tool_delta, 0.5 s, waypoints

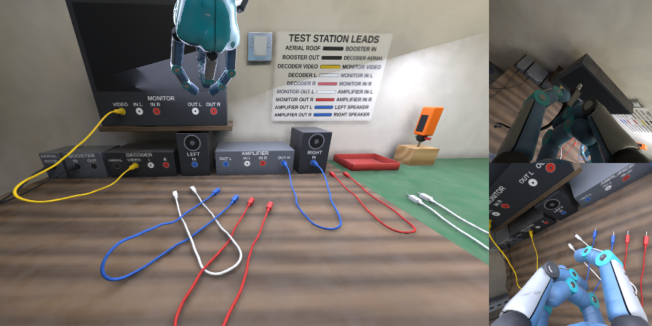R -70 -24 308, -26 76 60, 30 65 -69, 0, tips 0 17 97, 15 0 123, 0 -16 70, -15 0 123. L -466 -392 270, -5 59 81, -2 -81 59, 0, tips 0 -17 97, 10 0 122, 0 16 70, -10 0 122. Base. Head 0 20. Camera 1059, 0 35 94, 100 0 0

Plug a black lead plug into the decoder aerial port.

R500500500t500507489i500500500m500499508r500500500 L518535572500500500500t500494488i483500490m500500509r518500489 B500500500
